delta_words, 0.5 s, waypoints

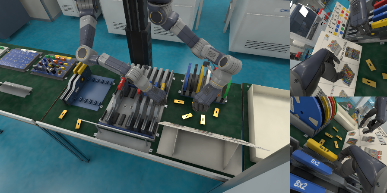R 23 806 549, 2 100 -2, 95 -2 -31, 13, tips 14 32 124, 23 60 125, 7 60 125, -10 43 56, -22 41 51. L 219 713 443, 8 99 -15, 88 0 47, 17, tips 15 -24 124, 15 -69 125, 6 -43 74, -10 -40 66, -22 -39 60. Base. Camera 1716, -5 80 59, 100 7 0

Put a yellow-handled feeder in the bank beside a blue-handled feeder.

R left 1 down 1 close 13t500503499i500499499m500499499r500500500l500500500 L right 0 open 1t500500500i500500500m500500499r500500500l500500499 B500500500
